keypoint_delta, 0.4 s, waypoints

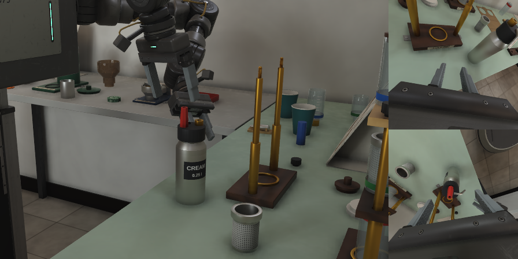R -35 212 957, 24 97 10, -72 10 69, 100. L 29 358 1140, 33 62 -71, -82 -19 -55, 35. Camera 454, 1 29 96, 100 -2 0

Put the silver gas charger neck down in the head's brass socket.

R467512488561451590512518444 L567461580487541534472548550
